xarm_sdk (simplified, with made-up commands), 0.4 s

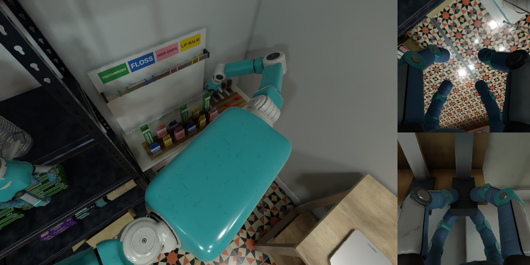R 449 -523 69, 30 -6 -95, 81 54 22, 24, tips 0 -18 122, 19 0 122, 0 19 123, -19 0 122. L 294 360 516, 1 0 -100, 0 -100 0, 48, tips 0 31 123, 30 0 124, 0 -30 124, -30 0 124. Base. Camera -63 188 976, 33 -39 -86, -74 -67 1
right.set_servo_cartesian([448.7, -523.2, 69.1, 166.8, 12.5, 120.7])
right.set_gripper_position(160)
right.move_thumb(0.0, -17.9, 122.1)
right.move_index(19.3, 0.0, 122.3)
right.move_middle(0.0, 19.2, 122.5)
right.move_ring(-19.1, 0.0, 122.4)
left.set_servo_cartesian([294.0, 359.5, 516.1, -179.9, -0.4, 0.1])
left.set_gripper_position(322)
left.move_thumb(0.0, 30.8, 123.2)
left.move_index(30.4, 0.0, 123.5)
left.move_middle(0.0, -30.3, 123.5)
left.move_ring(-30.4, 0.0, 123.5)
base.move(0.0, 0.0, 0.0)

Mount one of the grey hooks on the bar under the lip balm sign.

right.set_servo_cartesian([445.0, -521.8, 97.9, 166.7, 12.6, 120.7])
right.set_gripper_position(59)
right.move_thumb(0.0, -9.6, 118.1)
right.move_index(6.3, 0.0, 116.4)
right.move_middle(0.0, 6.2, 116.3)
right.move_ring(-6.6, 0.0, 116.4)
left.set_servo_cartesian([293.7, 359.5, 516.4, -179.9, -0.4, 0.1])
left.set_gripper_position(323)
left.move_thumb(0.0, 31.1, 123.3)
left.move_index(30.7, 0.0, 123.6)
left.move_middle(0.0, -30.7, 123.6)
left.move_ring(-30.7, 0.0, 123.6)
